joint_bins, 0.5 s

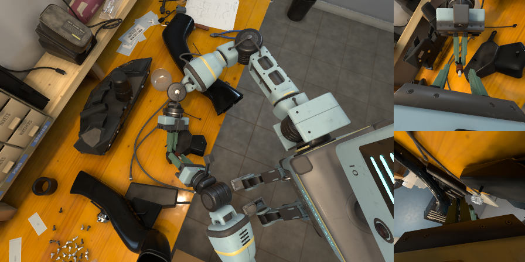R joints 103 92 -91 107 -28 47 56, 459 -373 1036, 43 79 -43, -76 7 -64, 6. L joints 101 -13 -83 80 -132 41 -25, 449 -328 1057, 30 -82 -48, -63 20 -75, 45. Torso joints 446. Camera 452 -192 1770, -14 -27 -95, -92 39 3

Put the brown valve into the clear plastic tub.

137 134 158 104 68 179 158 0 135 159 140 183 127 153 145 104 128
